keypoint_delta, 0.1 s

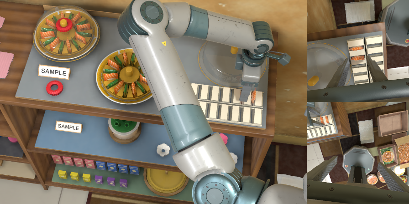R 426 1068 575, 0 100 0, 88 0 -47, 128. L 266 1326 831, 0 100 0, -15 0 -99, 53. Base. Camera 2213, -1 86 51, 100 1 0

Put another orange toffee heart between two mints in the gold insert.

R501500500499500500499500500 L500514501501499499501499499 B500500500
